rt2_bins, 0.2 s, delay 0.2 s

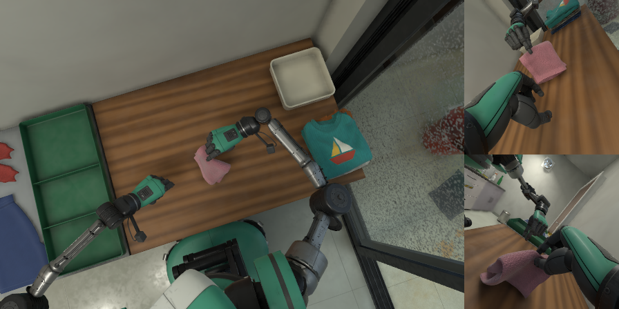R 482 -143 127, -13 61 -78, -14 77 63, 0, tips 15 38 125, 20 57 127, 7 45 63, -10 43 56, -22 42 51. L 426 40 87, 7 -20 -98, -36 91 -21, 20, tips 15 -22 124, 15 -72 125, 7 -43 74, -10 -40 66, -21 -39 59. Base. Camera 301 -155 1164, 16 -5 -99, -32 -95 0

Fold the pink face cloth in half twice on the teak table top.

0 130 118 119 128 128 128 254 128 128 128 128 128 128 128 128 128 128 128 128 128 128 128 128 128 128 128 128 128 202 128 128 128 128 128 128 128 128 128 128 128 128 128 128 128 128 128 128
